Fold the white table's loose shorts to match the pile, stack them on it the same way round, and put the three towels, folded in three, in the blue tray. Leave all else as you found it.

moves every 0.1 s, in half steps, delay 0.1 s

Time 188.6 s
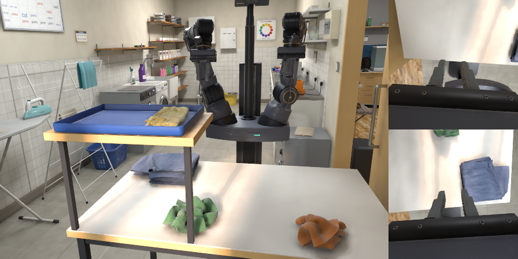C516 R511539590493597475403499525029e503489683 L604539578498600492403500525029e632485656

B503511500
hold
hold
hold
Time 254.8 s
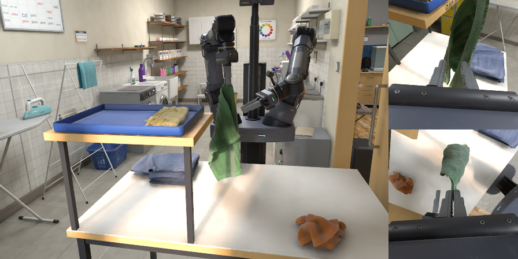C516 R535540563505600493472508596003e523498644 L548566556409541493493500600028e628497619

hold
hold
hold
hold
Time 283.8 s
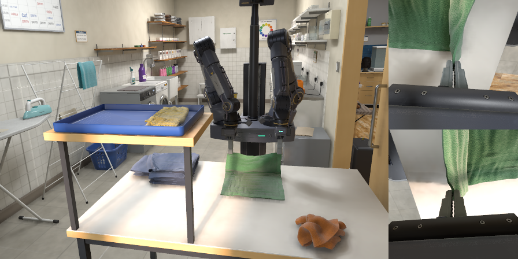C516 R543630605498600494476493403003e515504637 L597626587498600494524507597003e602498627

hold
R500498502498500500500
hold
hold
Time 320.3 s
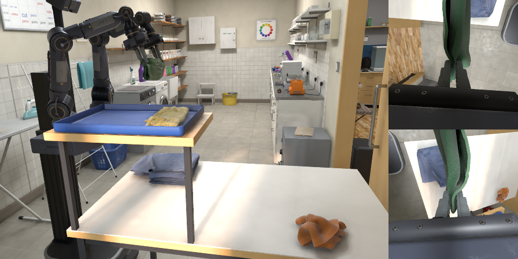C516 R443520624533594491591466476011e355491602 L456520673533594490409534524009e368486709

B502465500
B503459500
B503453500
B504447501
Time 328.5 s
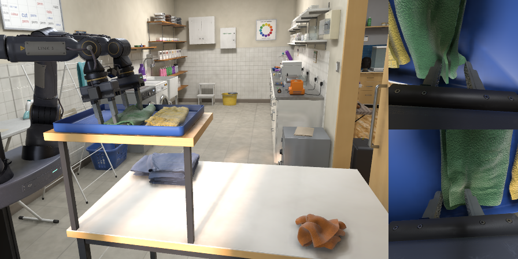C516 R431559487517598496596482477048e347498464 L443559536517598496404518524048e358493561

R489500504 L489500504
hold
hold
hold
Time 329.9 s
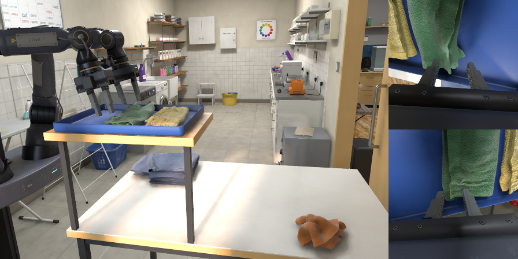C516 R429550487524597494594475477035e342496464 L441550536524597494406525523044e353490565

R502470500498500491500 L502472502498498491500
R500474500497500493500 L500476500497500493500
R500486500499500496500 L500484500499500496500
hold
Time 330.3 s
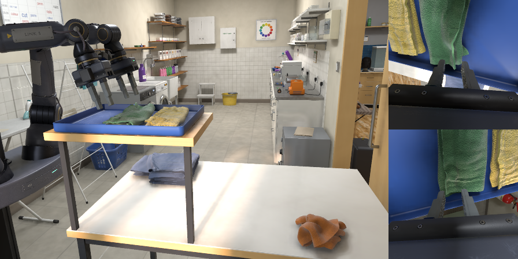C516 R430545487529595492593470478030e340495465 L442545536529595492407530523030e351489567

hold
hold
R498498502
L498500502
hold
L498500502
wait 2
L495506503499500496503
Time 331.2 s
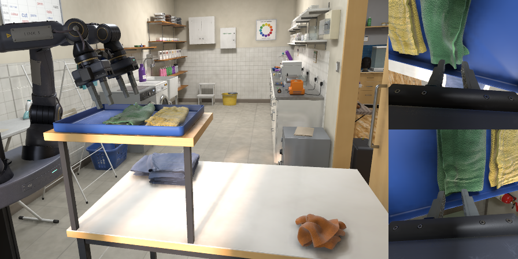C516 R430544487530595493592469478030e339494465 L442545536530595493407531522030e350489567

L493514505498500491505
L493520505498500489500
L493522505498500489507
L493524505498500489500
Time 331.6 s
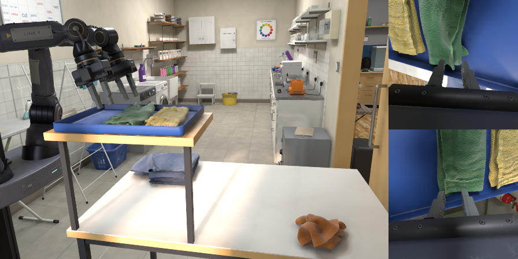C516 R430544487530595493592469478030e339494465 L441547537534594491409535522031e347488569

L495524505496500489500
L497526504
L502528502
L506526499500500498500e505504483
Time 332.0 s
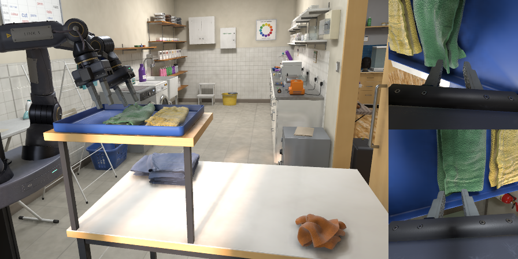C516 R430544487530595493592469478030e339494465 L441553537540591490412542521037e344487571

L504522499
L500512498
L500504502
hold
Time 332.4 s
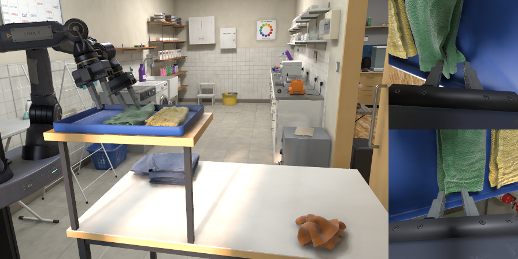C516 R430545487530595493593469478030e339494465 L442558537541591490412542521037e345488569

hold
L498500502501500504495
L498500500502500509500
L502502498502500511500
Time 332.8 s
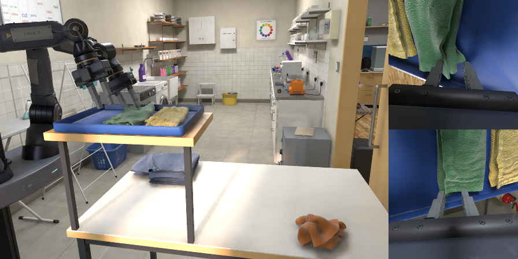C516 R430544487530595493592469478030e339494465 L442558537540591490411541521037e346488569

L502502498502500513500
L504502501504500513500
L504502501504500513500
L504502499502500511500
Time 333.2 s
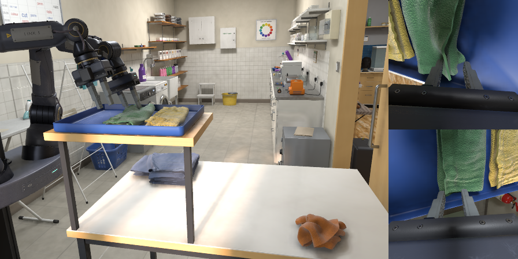C516 R430545487530595493592469478030e339494465 L443559537532595492408533522037e351489566

L502502498502500511500
L502500500501500506495
hold
L498498502500500500495
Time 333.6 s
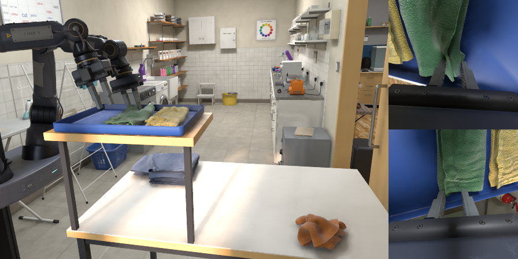C516 R430545487530595493592469478030e339494465 L444559536525597494406526523027e355491564

hold
L498500502500500500495
hold
L498500502500500500495
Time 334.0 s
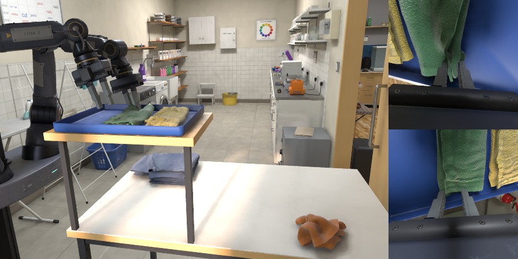C516 R430545487530595493592469478030e339494465 L444559536525597493406526523018e355491564

hold
L498500502500500500496
hold
L496500501500500500497
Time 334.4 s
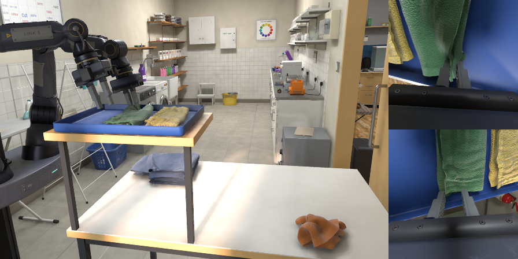C516 R430545487530595493592469478030e339494465 L444559536525597493406526523011e355491564

hold
L498500502500500500497
hold
L498488500500500498500
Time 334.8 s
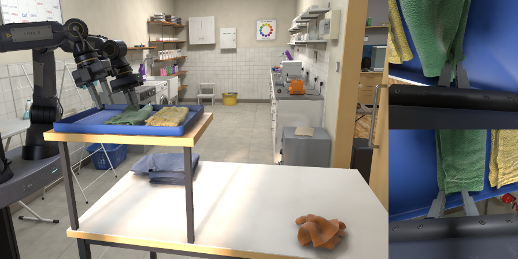C516 R430545487530595493592469478030e339494465 L444559536525597493406526523008e355491564

L498470498501500496500
L501456494499500494500
R498498502 L503448494497500493500
L505446493498500491500e492498499
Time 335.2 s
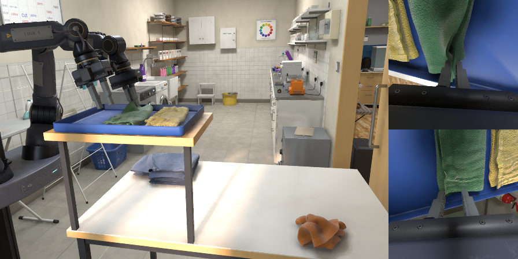C516 R430545487530595493593469478030e339494465 L444554536527596493407528523008e354490565

L508446491496500487500
L508446487497500483500
L508448487495500481500
L508450487495500483500
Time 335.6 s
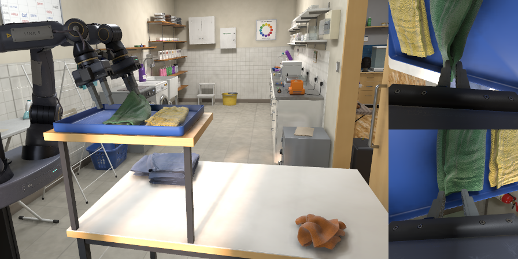C516 R430544487530595493592469478030e339494465 L446543534535593491410536522008e351489566

L510458490495500485500
L505474493496500489500
L500488498
hold
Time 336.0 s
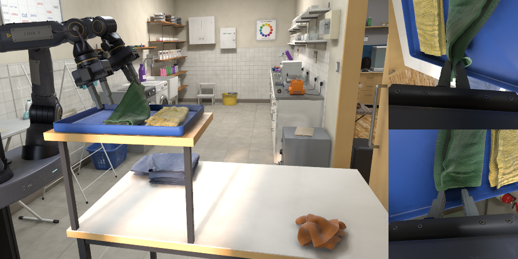C516 R430545487530595493593469478030e339494465 L448534531545589489414546521008e349489567

hold
hold
hold
hold
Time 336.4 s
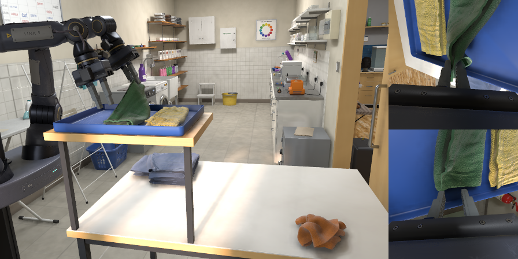C516 R430545487530595493592469478030e339494465 L448534531545588488414547521008e349489567

L507496497499500496500
L516492491500500492500
L526488482498500487500
L535486476497500485500
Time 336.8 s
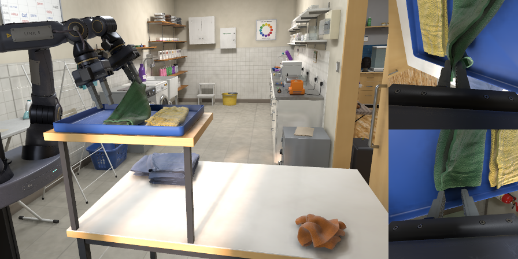C516 R430544487530595493592469478030e339494465 L450534530547587488415549521008e350489566

L539490475495500485500e515512472
L539500479495500485500
L530516489496500487500
L516526501498500491500
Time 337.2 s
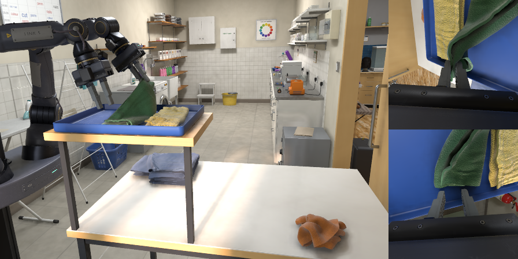C516 R430545487530595493592469478030e339494465 L459532525556582486421558519008e352491561

L499534514498500498500
L486536522500500502500
L477534526501500506500
L472532527504500511500
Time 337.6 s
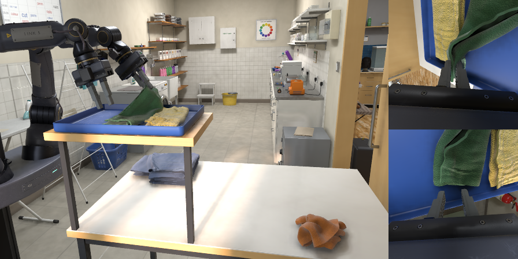C516 R430545487530595493592469478030e339494465 L460539527558580486422559519008e352491563

L468534529505500515500
L467534526505500517500
L467532526505500519500
L465534526506500523500
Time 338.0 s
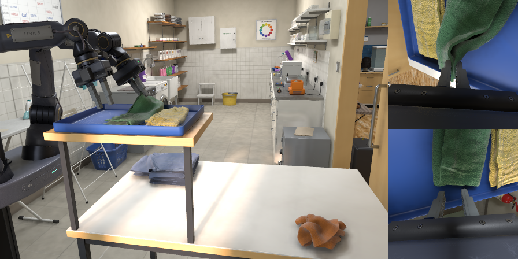C516 R430545487530595493592469478030e339494465 L454547532549586488416551521008e351489566

L463534524507500528500e513504494
L463532522507500528500
L470526519506500523500
L477518514505500517500
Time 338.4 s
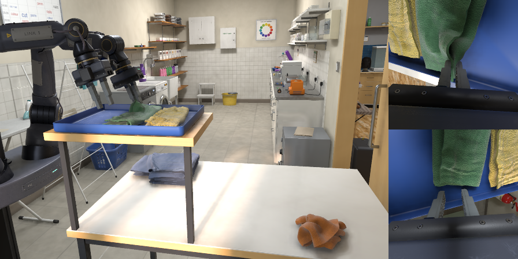C516 R430544487530595493592469478030e339494465 L447554537533594492409534522007e353490566

L486508508
hold
L498498502500500502500
hold
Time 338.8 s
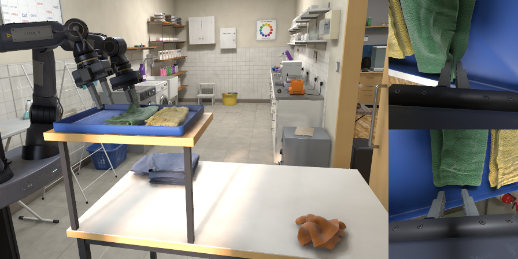C516 R430545487530595493592469478030e339494465 L444557539526596494406527523007e354490566

hold
L498500502
L497502506501500504500
L496506511503500507500
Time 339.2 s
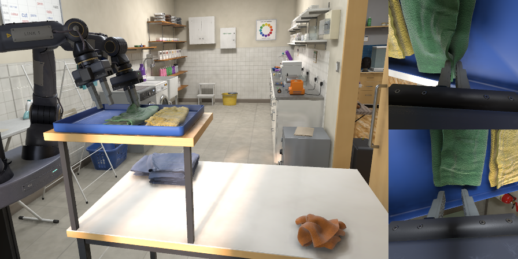C516 R430544487530595493592469478030e339494465 L444557539525597494406526523007e355490566

L495510513502500509500
L495510513502500511500
L496508509502500509500
L499504506501500504500
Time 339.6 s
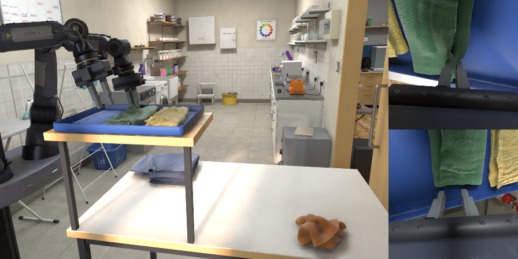C516 R430544487530595493592469478030e339494465 L444559541519598495405519523007e357491566

L497502504
L497502504502500502500
hold
hold
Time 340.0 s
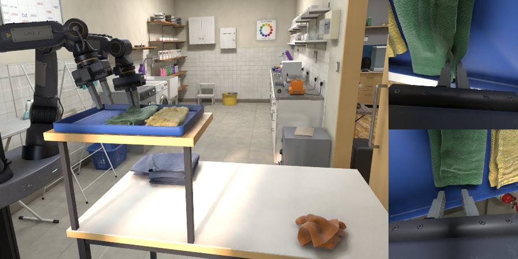C516 R430544487530595493592469478030e339494465 L444559542517598496404518524007e358491565

L493502503500500500510
L489502506500500500520
L485502505
L485502505500498502530
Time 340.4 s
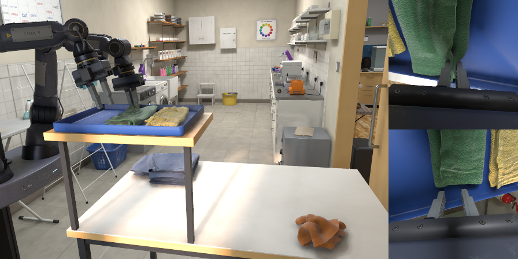C516 R430545487530595493592469478030e339494465 L443559542518598495405518524007e357491566

L485502505
L487500504500500500524
L485500503
L485498503
